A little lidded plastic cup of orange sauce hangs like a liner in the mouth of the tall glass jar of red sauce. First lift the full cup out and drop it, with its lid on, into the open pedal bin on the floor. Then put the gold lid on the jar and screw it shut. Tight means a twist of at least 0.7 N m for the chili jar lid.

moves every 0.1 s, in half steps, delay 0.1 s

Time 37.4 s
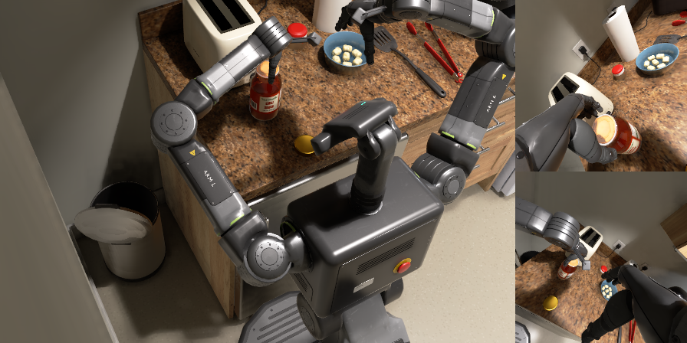C555 R564728500500600500452500588096t515488623i521606624m504606625r487607622l472604602e643718494 L520778529500600500508500400073t515497625i521409626m504409625r488409622l473407608e467745449

hold
hold
L499500497t500499500i500501500m500502500r500502500l500506501
L500504500501500503500t500497500i500504500m500505500r500505500l500509501
Li500504500m500505500r500505500l500508501
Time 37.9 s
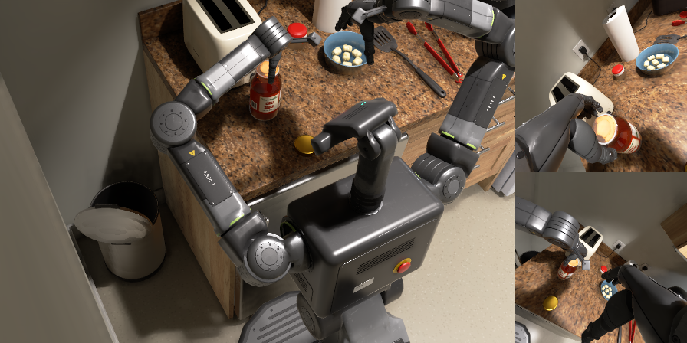C555 R564728500500600500452500588096t515488623i521606624m504606625r487607622l472604602e643718494 L520778529500600500508500400072t515497625i521410626m504410625r488410622l473411609e467745449

Lt500497500i500504500m500505500r500505500l500506500
Lt500497500i500504500m500501500r500505500l500506500
Lt500497500i500504500m500499500r500505500l500505500
Lt500497500i500499500m500499500r500505500l500506500
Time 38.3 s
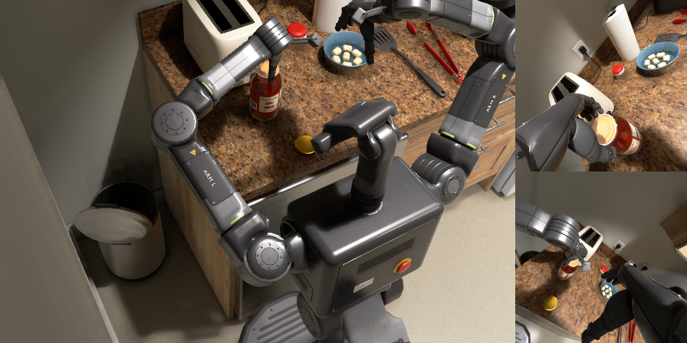C555 R564728500500600500452500588096t515488623i521606624m504606625r487607622l472604602e643718494 L520779530499600500508500400064t515493625i521415626m504413625r488416622l473421609e468745449

Lt500496500i500499500r500505500l500506500
Lr500505500l500505500
Lt500496500r500505500l500505500
Lt500496500r500505500l500505500
